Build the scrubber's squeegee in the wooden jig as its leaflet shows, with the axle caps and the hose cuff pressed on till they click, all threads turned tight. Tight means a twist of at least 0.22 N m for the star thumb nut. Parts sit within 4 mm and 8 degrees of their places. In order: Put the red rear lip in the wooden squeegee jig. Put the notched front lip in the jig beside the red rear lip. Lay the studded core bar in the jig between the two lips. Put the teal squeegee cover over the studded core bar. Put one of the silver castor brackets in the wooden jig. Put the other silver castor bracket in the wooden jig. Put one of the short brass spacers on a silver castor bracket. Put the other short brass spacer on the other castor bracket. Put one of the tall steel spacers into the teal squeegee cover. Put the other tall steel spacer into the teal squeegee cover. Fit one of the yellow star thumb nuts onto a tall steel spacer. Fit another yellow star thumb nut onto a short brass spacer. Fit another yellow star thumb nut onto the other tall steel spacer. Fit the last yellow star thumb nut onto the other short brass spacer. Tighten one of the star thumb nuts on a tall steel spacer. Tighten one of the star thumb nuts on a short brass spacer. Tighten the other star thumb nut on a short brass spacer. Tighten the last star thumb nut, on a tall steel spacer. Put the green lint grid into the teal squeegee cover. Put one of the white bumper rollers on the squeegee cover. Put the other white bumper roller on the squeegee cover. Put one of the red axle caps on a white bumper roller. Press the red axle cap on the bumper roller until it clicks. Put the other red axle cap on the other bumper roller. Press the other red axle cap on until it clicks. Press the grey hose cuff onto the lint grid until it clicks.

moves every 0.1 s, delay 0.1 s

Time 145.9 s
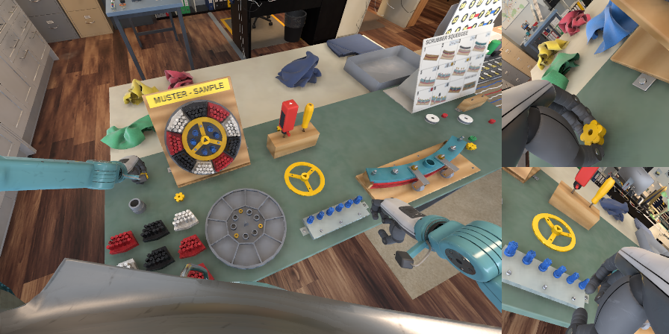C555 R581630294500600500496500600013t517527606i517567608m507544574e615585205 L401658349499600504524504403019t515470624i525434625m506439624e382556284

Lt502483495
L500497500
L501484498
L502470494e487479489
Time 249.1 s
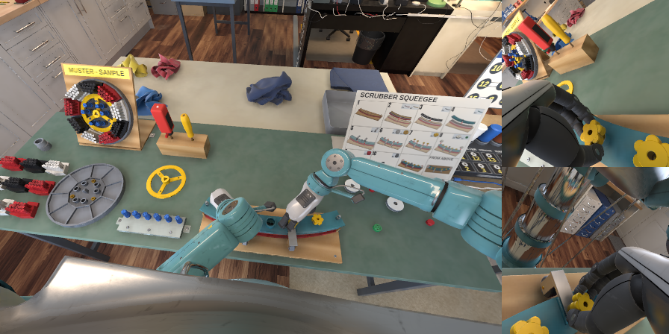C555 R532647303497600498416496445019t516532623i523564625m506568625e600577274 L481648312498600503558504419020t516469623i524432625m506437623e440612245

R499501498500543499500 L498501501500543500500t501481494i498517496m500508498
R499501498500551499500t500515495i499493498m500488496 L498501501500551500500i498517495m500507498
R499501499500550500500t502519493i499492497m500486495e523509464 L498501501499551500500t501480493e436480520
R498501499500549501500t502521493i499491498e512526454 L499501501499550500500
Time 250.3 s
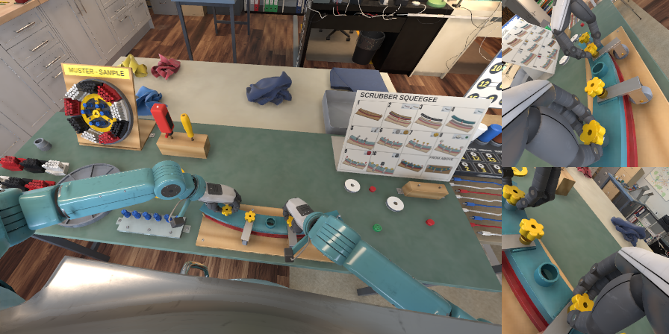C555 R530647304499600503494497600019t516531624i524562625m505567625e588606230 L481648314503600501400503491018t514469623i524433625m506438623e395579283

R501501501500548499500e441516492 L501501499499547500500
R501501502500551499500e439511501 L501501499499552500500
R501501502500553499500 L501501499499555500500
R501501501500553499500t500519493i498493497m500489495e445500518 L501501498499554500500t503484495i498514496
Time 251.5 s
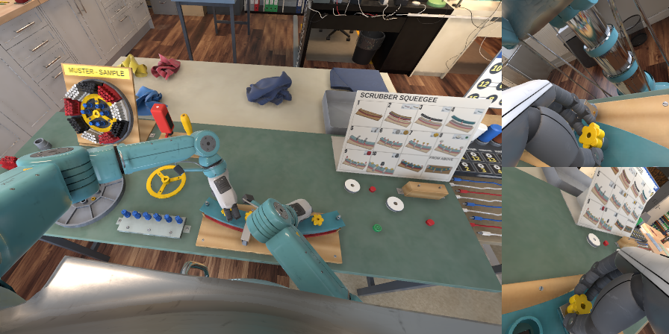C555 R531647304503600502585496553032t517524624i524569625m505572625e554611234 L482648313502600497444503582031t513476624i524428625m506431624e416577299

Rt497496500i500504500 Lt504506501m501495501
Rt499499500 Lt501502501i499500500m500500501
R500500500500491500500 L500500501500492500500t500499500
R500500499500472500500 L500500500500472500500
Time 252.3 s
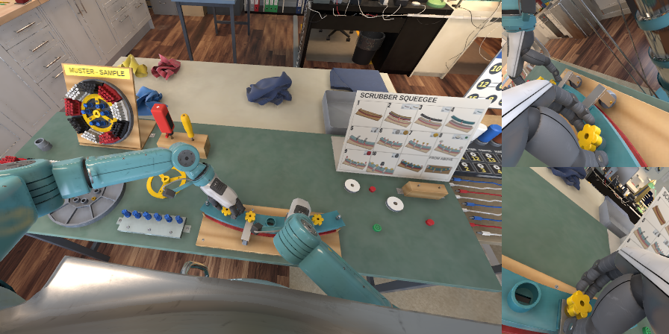C555 R531648304501600503526496596037t515521624i524573625m506572625e579609231 L481648313502600499403502523036t515479624i523428625m506428626e399577289

R499499500500456501500 L499499499501456499500e479507473
R500499500500457501500 L500499498500457499500
R500499499500456501500 L501500499500457499500
R501500499499454500500 L501500499501455499500
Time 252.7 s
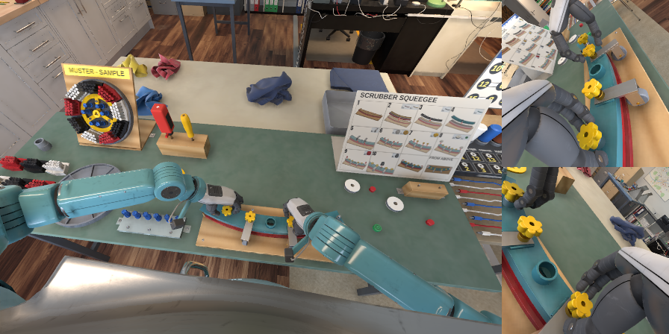C555 R531648303499600504463496593037t515521624i524573625m506572625e600599237 L481648312503600500408503460036t515479624i523428625m506428626e393583277

R501500500499450500500 L500499500501450500500
R501500500499449501500 L499499501501448500500
R502499501499452502500 L499500501501451500500
R502499502499455501500 L499500500501454501500
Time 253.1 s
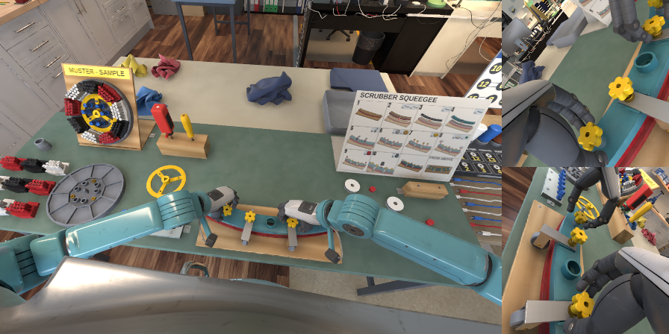C555 R531648303498600501411498545037t515521624i524573625m506572625e612584253 L481648313502600502457503410036t515479624i523428625m506428626e402598260

R502499502500456501500 L500500499501454501500
R501499502500455501500 L500500499501454501500
R500499501499452501500 L500500499500452501500e558521483
R499499501499449500500 L501500498500450501500i500501500m500502500
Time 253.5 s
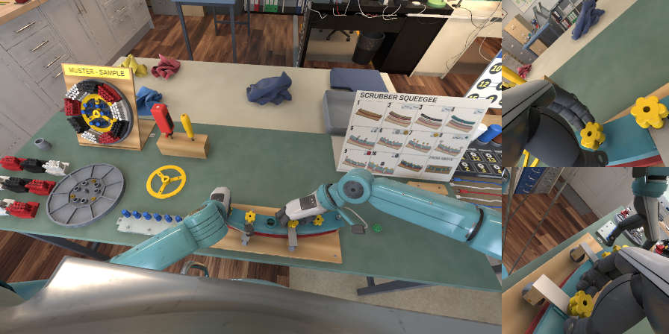C555 R532648303497600500402497480037t515521624i524573625m506573625e607577267 L481648313501600503523503403036t515479624i523428625m506428626e423609250

R499499501500462500500t500506500i500495500 L501500498500463502500t500494500i500507500m500507500
R500499501500483500500t500512500i500490500 L501500498500483502500t500489500i500511500m500506500
R502500499i500490500 L500500498500496501500i500506500m500506500
Rt501503499i500501500m500496499 L500500497t500496500i500500499m500505499
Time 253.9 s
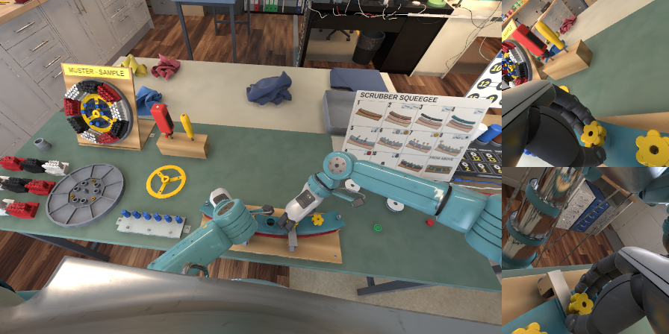C555 R532647303497600499414497449026t515528625i524565625m506572625e601577273 L481647312498600503554504416023t515472625i524432626m506434626e436611248

R501500499t501508497i499500499m500492498 L500501497t500496498i499507498
R500500500500501500500t502514495i499497498m500490497 Lt501487496i498514497m500507497
R500500499500516500500t501508497i499498499m500494498 L499501499499516500500t502478492i497519495m499510495e479497504
R500501498500537500500t500506498 L498501499499537500500
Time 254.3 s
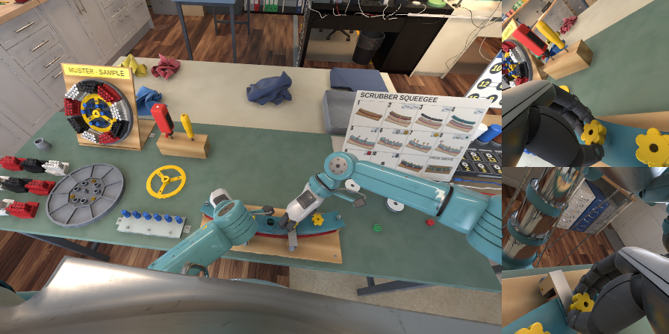C555 R532648303497600499410497457021t516531623i523565624m507569624e602577271 L481648312498600503547504412019t516470624i524433626m506438624e432611248

R499501498500547500500t501509498i499498500m499493499 L498501499500547500500t502477492i497519494m499510496
R499501498500547500500t501511497i499496499m499492498 L499501500500547500500m500509497e442480517
R499501499500544500500t502514496i499495499m500491497e516508470 L499501500499545500500
R498501499500543500500t502516494i499494498m500489496 L499501500499545500500
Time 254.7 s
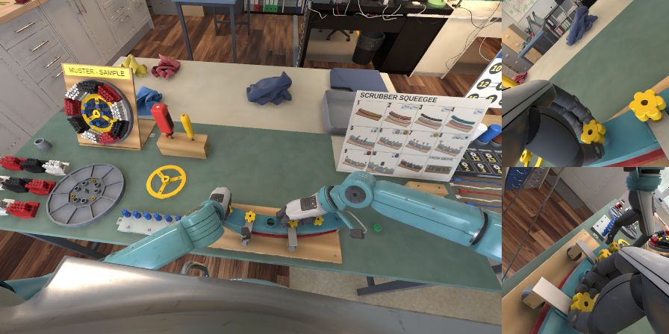C555 R532648302497600500402497522020t515532623i523565624m506569625e612579259 L481648313500600504482504402018t516469624i524433626m506439624e409604255

R498500499500544500500t502517494i499493498 L500501499499545500500
R498500499501547500500m500489496 L500501499499548500500
R497500500501551500500t502519494i499491498m500486496 L501501499499552500500
R498500501501551500500 L501501499499550499500
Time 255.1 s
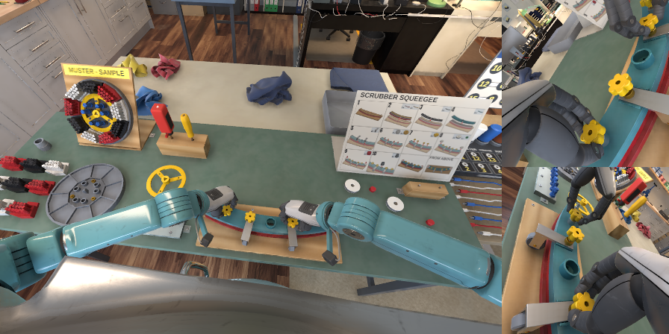C555 R530648302498600502438497578019t515532623i523564624m506569625e608591244 L481648313502600503423503437018t515469624i524433626m506439625e395589269

R499500502501547500500t502520493 L500501498498545499500
R500500501501544500500 L500501498499543500500
R500500501501542500500 L500502499499542500500e511475537
R500501502500542499500 L500502499499542500500
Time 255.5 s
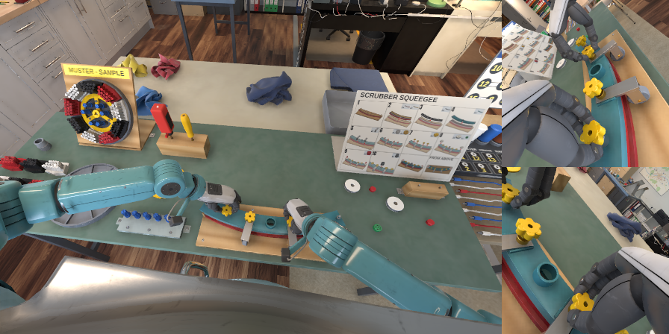C555 R530648303499600504498496600019t516532623i523563624m506568625e590605233 L481648314503600501400503495018t514469624i524433626m506438625e395576285

R501501502500545499500t500514496i499496499m500490497 L500501499499545501500
R501500502500549499500t500513496 L501501498499550501500
R501501502500552499500t499515495m500490496e436508505 L501501498499554500500
R502501502500554499500t499518494i499495498m499489496 L501501497499555500500
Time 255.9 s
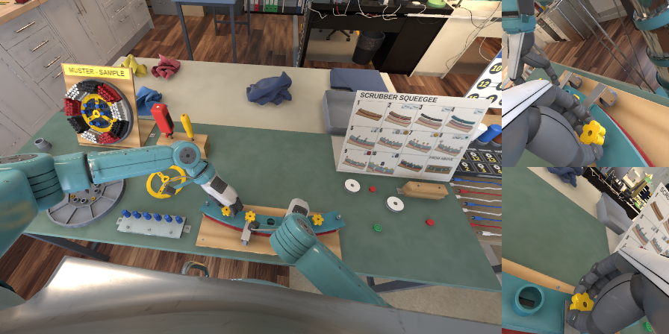C555 R530648304502600503564497577020t516531623i523563624m506567625e564611232 L482648314503600499420503561018t514469624i524433626m506439625e408576296

R502500501500542499500t499509497i500497499m500494498e458498516 L500501497499543500500t502488496i499509497m500505498
R502500499500521499500t501500500i500501500m500500501 L499500496499522501500t501500500i500499500m500500501
R503500498t500499500m500501500 L498500496500507501500t501500500m500499500
R503500498t500499500i500502500m500502500 L498500496t501501500i500498500m500498500
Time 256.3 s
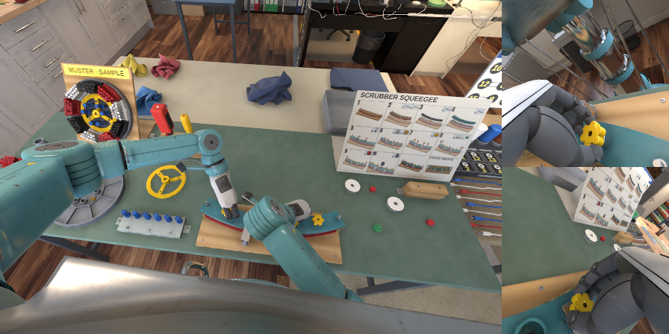C555 R530647304503600502589496546022t517528624i524564624m506568626e553611236 L483647313502600497450504586021t514472624i524432626m506438625e418576301

Rt499499500i500503501m500503500 Lt501501500i500498500m500497500
Rt499499500i500503500m500504500 L498501497t501501500i500497500m500496500
R501500499t497495500i500506500m500504500 Lt502506500i500495500m501489500
Rt496494500i500507500m500502500 Lt502507500m501489500
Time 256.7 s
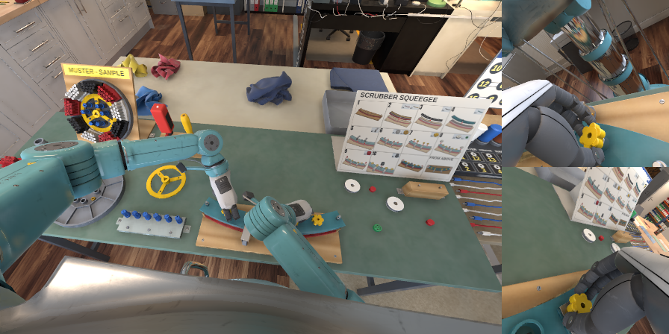C555 R531647304504600502589496546030t518525624i524568625m506572625e553611236 L482648313502600497450504586030t513475624i524429626m506433625e418576301

Rt496494500i500504501 Lt503506500i500498499
Rt498497500 Lt502503500m500499500
R500500501500496501500t500500501 L500500500500497500500t500499500i500501500
R500500500500478501500t501501500 L500500500500478500500
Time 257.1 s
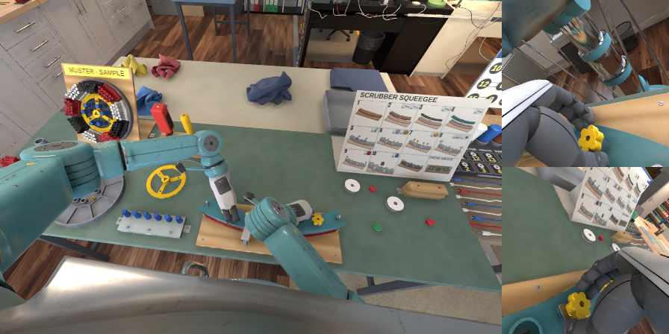C555 R531647304503600502587496548038t514520624i524572626m506573625e554611235 L482648312502600497448504586039t516481624i524427625m506427625e417576301

R500500499500458500500e548501491 L499500500500458500500e464499482
R500500498500449500500 L499499500500449500500
R499500499500448500500e564490498 L499499501500448500500
R499500499500451500500 L499500501500451499500
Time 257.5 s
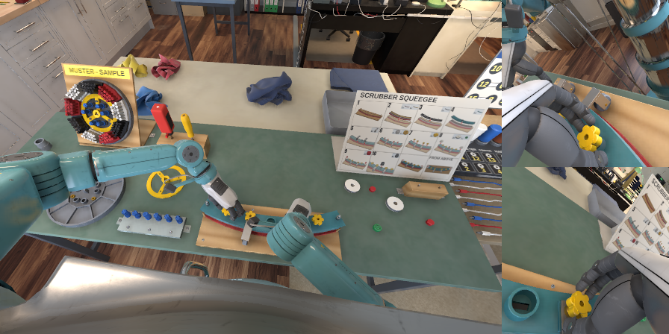C555 R531648304502600503538496592037t515521624i524572626m506573625e577610233 L482648313502600499406502535036t515479624i524428626m506427625e402575293

R500500499500455501500 L500500499500454499500e474509470
R501500499500457501500 L500499499501456499500
R501500499500457501500 L500499499501457499500e488521465
R500499500499457501500 L500499499501457499500
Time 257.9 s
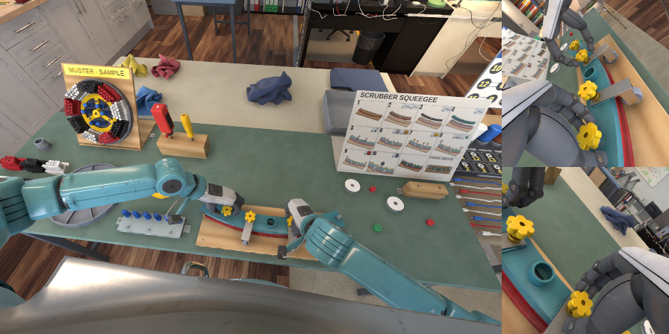C555 R531648303500600504475496597037t515521624i524572626m506573625e598600237 L481648313503600500404503471036t515479624i524428626m506427625e393580280

R500500500499453500500 L500500499500453500500
R501500500499449501500 L500500501501449500500
R502499500499451501500 L499500501501450500500
R502499502500455501500 L499500500501452500500
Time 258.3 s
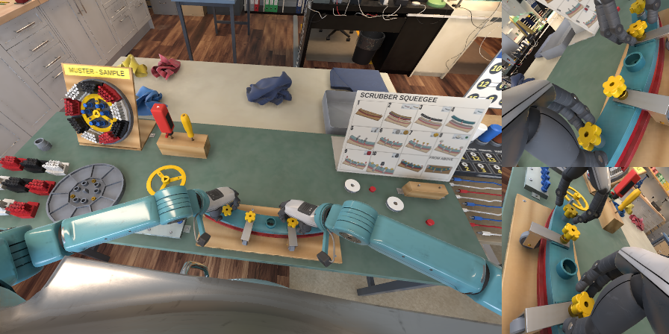C555 R531648303498600502418498557037t515521624i524572626m506573625e611585251 L481648312502600502445503416036t515479624i524428626m506427625e399595263

R502499502500456501500 L499500500501454501500
R502499502499456501500 L500500499501455501500
R501499502499455500500 L501500499500454501500e553524480
R500499502499452500500 L501500499500451501500
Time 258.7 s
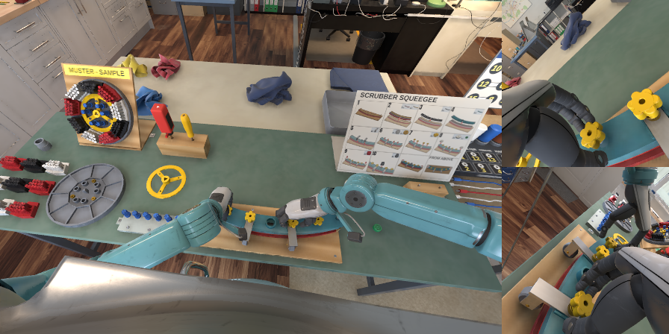C555 R532648303498600500400498496037t515521624i524572626m506573625e609576266 L481648312501600503509503400036t515479624i524428626m506427625e418608251

R500499501499455501500 L501500498500454502500
R499498501499473501500 L501500498500472502500
hold
R500500500500498500500 L500500499
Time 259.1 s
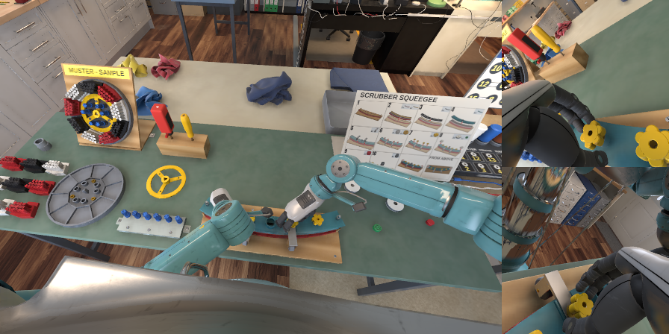C555 R532647303497600498410496456037t515521624i524572626m506573625e602576273 L481648312498600503550504414036t515479624i524428626m506427625e434611248

R500500500
hold
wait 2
R500501500 L499500500
R501501500
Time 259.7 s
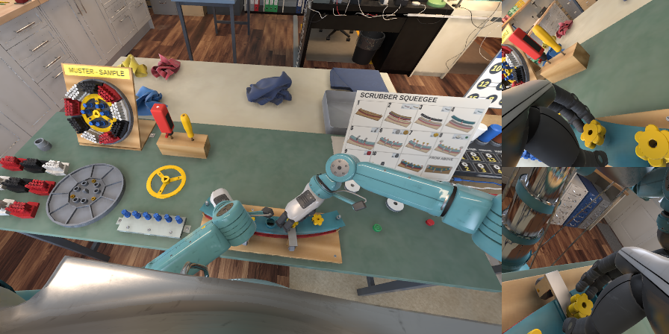C555 R532647303496600498411496455037t515521624i524572626m506573625e602576273 L481648312498600503550504413036t515479624i524428626m506427625e434611248

hold
hold
R501500500500501500500
Rt500502500i500497500m500497500 Lt500498500i500504499m500502500
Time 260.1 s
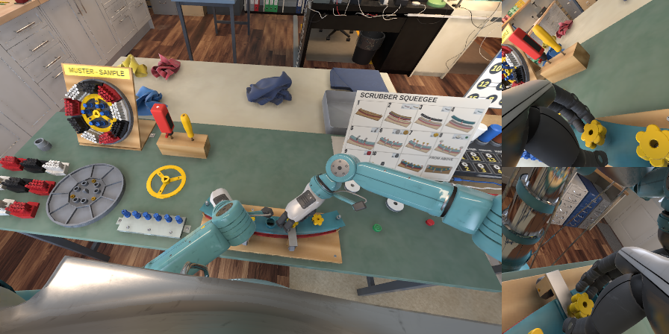C555 R532648303496600498411496455037t515521624i524572626m506573625e602576273 L481648312498600503550504413036t515479624i524428626m506427625e434611248

R502500500t500508500i500491500m500491500 Lt500492500i500506499m500508500
Rt500511500i500494500m500489500 L500500499t500489500i500505500m500511500
R502500500i500494500m500499500 Lt500499500i499501500m500499500
R503500499t500503500i500499500m500501499 L500501498t501495498i499504499m500498499
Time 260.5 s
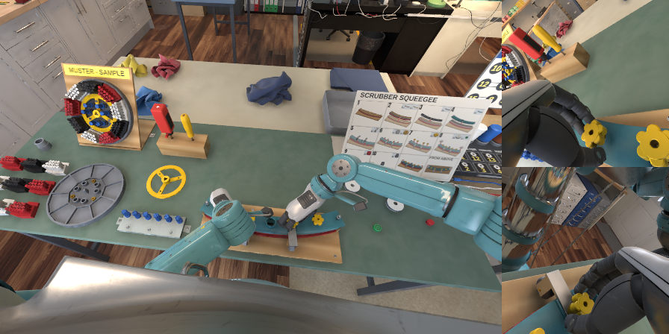C555 R532648303496600498410496456023t516529624i524566626m506568627e603576273 L481648312498600503550504413023t515471624i524431626m506436625e434611248

Rt500503499i499496499m500493498 L500501498t501488496i498508498m500501498
R502501499500504499500t501512496i498492497m500487496 L500500498500503500500t501485495i499510497m500506497
R501501499500523499500t502521492i498487496m500483494 L499500499500516500500t501485495i498511497m500506498e477496504
R501502498500544499500t502522492i498488496m500483494 L498501500499531500500t502484494i498513496m500505498
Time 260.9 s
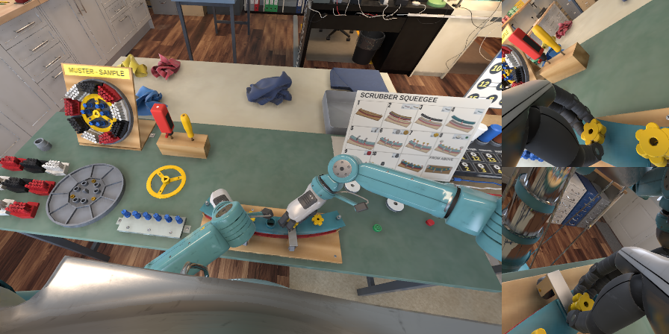C555 R533648303497600499408497462020t515531624i524563625m506569626e605576270 L481648311498600504546504411020t516468623i524430625m506436623e430611248

R501501498500551500500e526505465 L498500500499536500500m500503499
R500501498500549500500e516519458 L498500500500535500500t501482494i498517496m500506499
R499501499500548500500t504520492m499483493e504532451 L499500501500535500500t499482494i498518496
R500501499500549500500t504521492 L499500501499535500500m500507498
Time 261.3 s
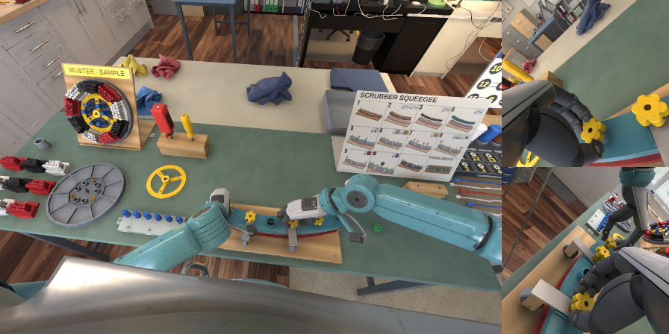C555 R532648302497600501405497530019t514532623i524563625m507569626e612583253 L480648312500600504498504400019t517468623i524430625m506437623e412605253

R500501500500551500500 L499500500499536499500
R500501501501554500500e469542454 L500501500499538499500
R500501501501557500500 L500501500500540500500
R501501502500558499500 L501500500500541500500
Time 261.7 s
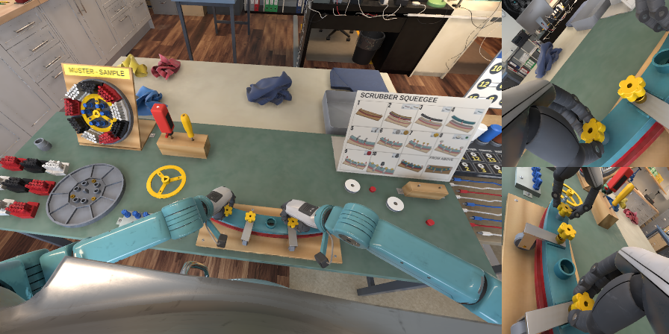C555 R531648302498600503451497587019t515532623i524562625m507568626e600600235 L480648313502600503447504415019t517468623i524431626m506437623e398594263

R502501502500553499500 L501501499499538500500
R503500501501538499500 L501501499499529500500
R504500501501522499500 L501500498499519500500
R504500500500513499500 L501500497499512500500
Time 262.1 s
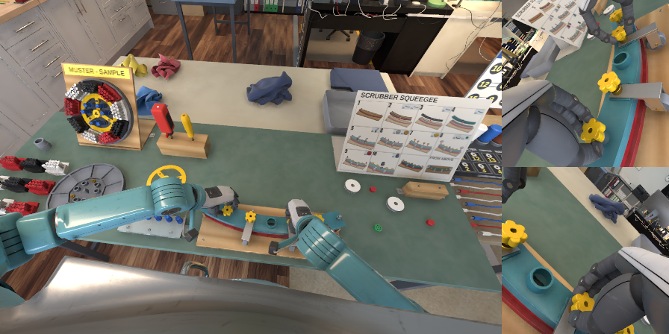C555 R530648303500600504512497599019t514532623i524562625m507568626e581609227 L481648313503600503414504448019t517468623i524431626m506438623e393585273

R504500500500509499500t506522492i498491497 L501500497499508500500
L500500497499505500500
Lt497481494i498518495
hold
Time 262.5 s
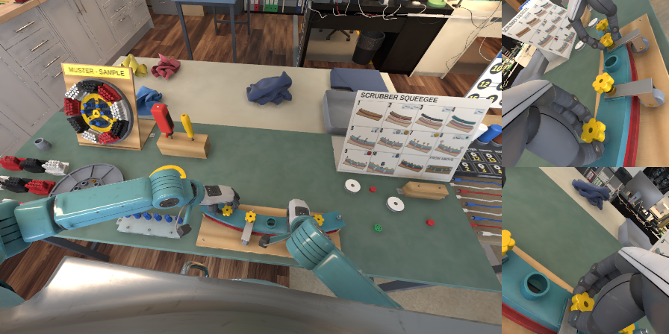C555 R530648303500600504522496598019t515531624i524562625m507568626e578610227 L481648314503600502410504456019t518468623i524430626m506438623e393583275

L501500497500501500500
Le499497502
hold
hold
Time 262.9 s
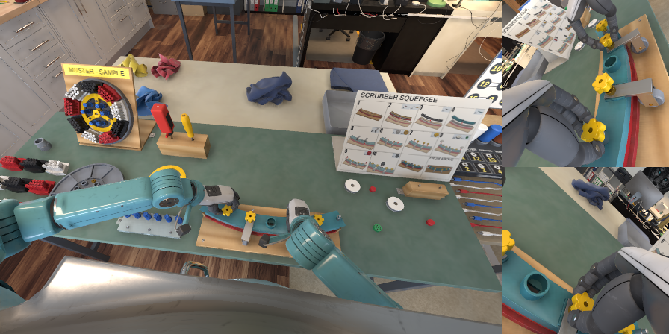C555 R530648303500600504522496598019t515531624i524562625m507568626e578610227 L481648314503600502410504456019t517468624i523430626m506438623e393583275

hold
R504500500500510500500e493502501 Lt496482493i499518495
R504500500500518500500 L501501497500502500500
R504500500500520499500 L501501497499508500500
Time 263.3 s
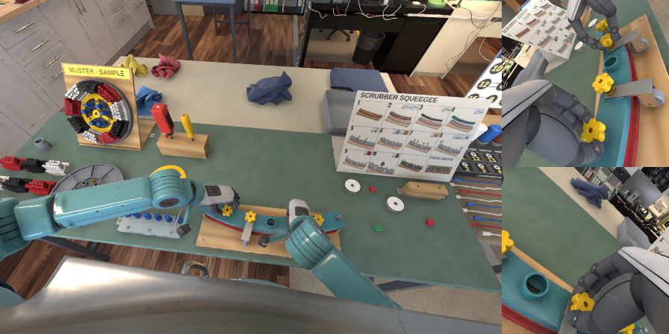C555 R530648303500600504530497595019t515531624i524562625m507568626e574611227 L481648314503600502410504456019t517468624i524431626m506438623e393583276

R504500500500518499500t507522491 L501501497499514500500
R504501500500514499500 L501501497500513500500
R504500500500510499500 L501500497500510500500
R504500499500506499500
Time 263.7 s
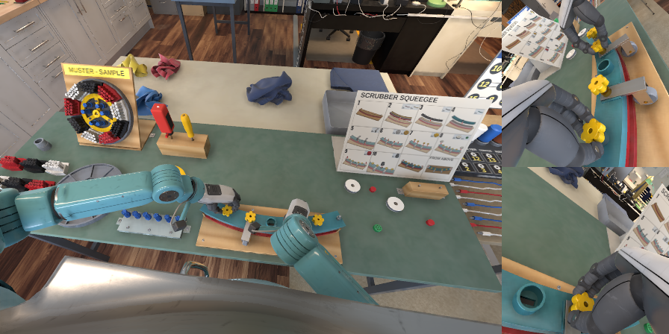C555 R530648304501600503549496587019t514531623i524561625m507568626e567612227 L481648314504600502405504470019t516468623i524431626m506437623e393579280

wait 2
Rt506518494i498494498m498487495 Lt497486495i498513496m500505498
Rt502506499i499498500m499496499 Lt499495498i499504499m500502499
Rt500499500i500501500m500501500 Lt500501500i500499500m500499500
Rt500499500i500501500 Lt500501500
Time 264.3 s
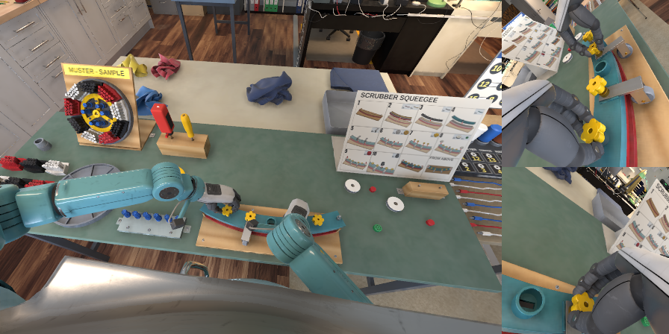C555 R530648304502600504552496586020t514530624i524562625m507569626e566612227 L481648314504600501404504472020t516469623i524430626m506437623e393579280

Rt500499500i500502500m500502500 Lt500502500i500499500m500498500
Rt500498500i500503500m500502500 Lt500502500i500498500m500497500
Rt501494500i500509500m500505499 Lt499507500i500495499m501493500
Rt501492500i500512500m500505499 L501500497t499508501m501490502
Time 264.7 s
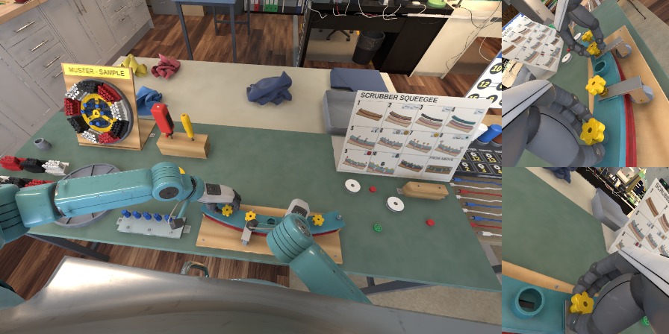C555 R530648304502600503552496585028t514526624i526566625m507572626e566612227 L481648314504600501404504473027t516472623i524426626m506435623e393579280

Ri499511500m499503499 L502500497500501500500t499507501m501488503
Ri498506500m499499500 Li500502500m501490502
R499499500i499500500 L500499500m500497501
R499494501 L500494501m500502500
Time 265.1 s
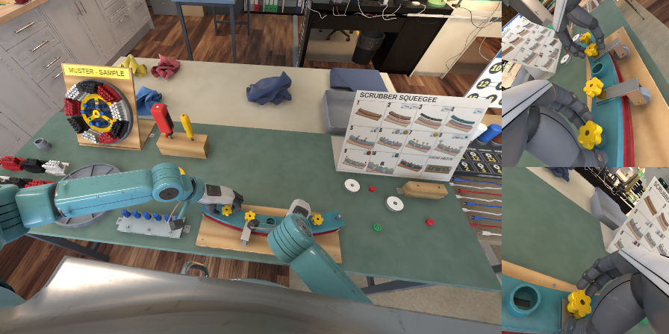C555 R531648304502600503553496585039t515521624i524575625m506574625e566612227 L481648313504600501404504473040t515479624i524426625m507422626e393579280

R500488501t500500501 L500488501t500501500m500504500
R500486500 L500485500
R500488500 L500487499
R500493500 L500493500
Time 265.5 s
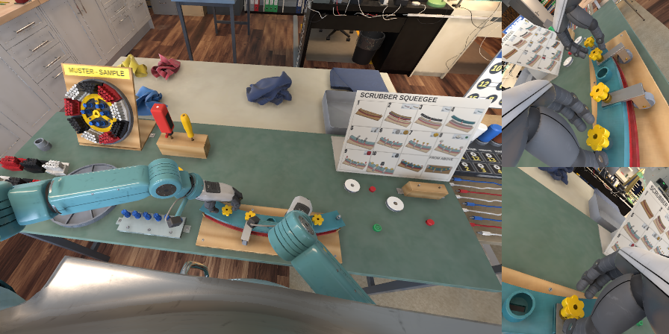C555 R531643304502600503553496585038t515520625i524574625m506574625e566612228 L481643313504600501404504473038t515480624i524426625m507426626e391577281

R500497500
hold
hold
R502497500500487500500 L501497499500491500500
R504494501500473500500e538494502 L503494498500482501500
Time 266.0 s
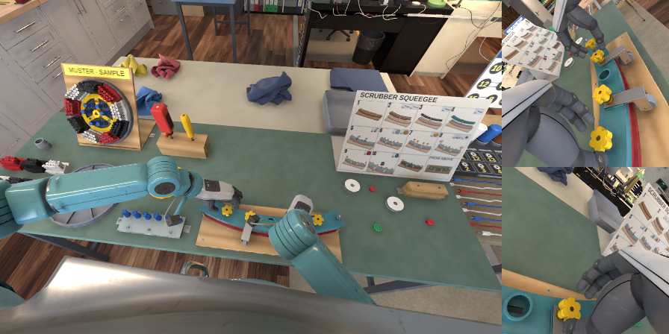C555 R531642304502600503551496586038t515520625i524574625m506574625e568611228 L481642313504600501404504472038t515480624i524426625m507426626e391578280

R507494500500466500500e550490504 L507494497500477501500
R509496500499464501500 L509495497500474500500
R509497501499463501500 L508497498500473499500
R508497502500463501500 L507498498500473500500
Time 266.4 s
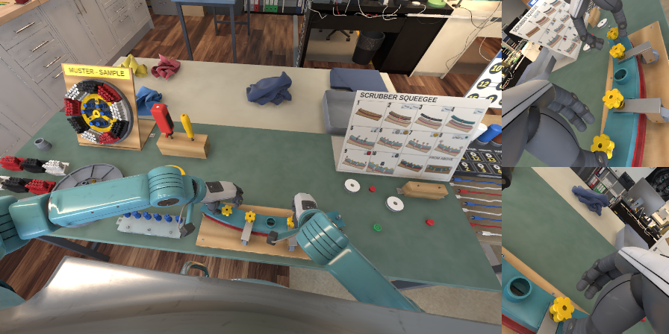C555 R534640304501600503503497600038t515520625i524574625m506574625e589606230 L483640312503600502419503441038t515480624i524426625m507426626e394586273

R507499501500463500500 L507499498501473500500
R508499501500463500500 L507499498501473500500
R508499501500463501500 L508499497500473500500
R509499501499463501500 L509499497500473501500
